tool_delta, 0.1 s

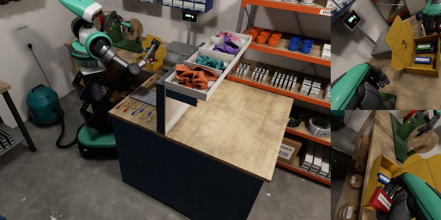R -111 999 1956, 15 98 9, -56 1 83, 37, tips 15 19 125, 21 72 126, 4 72 126, -12 68 121, -28 68 109. L -343 882 2232, 7 100 1, -99 7 -12, 35, tips 15 -22 124, 21 -71 126, 4 -72 125, -12 -72 121, -27 -74 109. Base. Camera 1982, 1 63 78, 100 -1 0

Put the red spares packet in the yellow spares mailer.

R489570505497499484485t500512498i500493499m500498499r500499500l500501500 L500500500500500500501t500500500m500501500r500501501l500501500 B500500500
